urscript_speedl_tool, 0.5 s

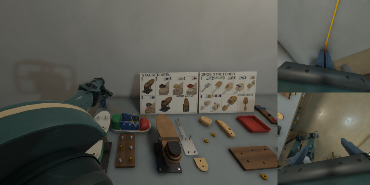R 455 185 -185, 0 100 0, 73 0 -68, 110. L -273 569 652, -1 100 0, -59 -1 -81, 3. Base. Head 43 34. Camera 585, 0 56 83, 100 0 0

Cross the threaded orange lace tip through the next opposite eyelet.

speedl(in_tool([0.000, 0.000, 0.000, 0.00, 0.00, 0.00]), a=5) # right
rq_move(0) # right
speedl(in_tool([0.020, 0.003, 0.013, -0.02, 0.05, 0.02]), a=5) # left
rq_move(212) # left
set_base([0.000, 0.000, 0.000])
set_head([0.00, 0.00])
